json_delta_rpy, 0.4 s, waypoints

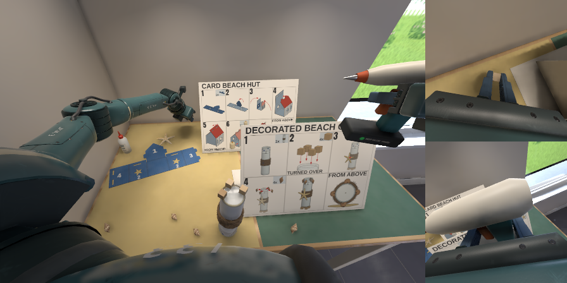R 539 -154 392, 87 24 -43, 26 -96 0, 55. L 674 443 70, 57 1 -82, -5 -100 -5, 15. Base. Camera 104 36 564, 65 32 -69, 44 -90 0

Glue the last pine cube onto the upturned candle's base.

{"right": {"position": {"x": -0.6, "y": -0.1, "z": 0.9}, "rotation": {"roll": 0.0, "pitch": -0.1, "yaw": 0.0}, "grip": 0.48}, "left": {"position": {"x": -29.2, "y": -32.3, "z": 79.5}, "rotation": {"roll": -2.6, "pitch": 2.2, "yaw": -27.3}, "grip": 0.11}, "base": {"forward": 0.1, "left": -0.1, "turn_left": 0.0}}
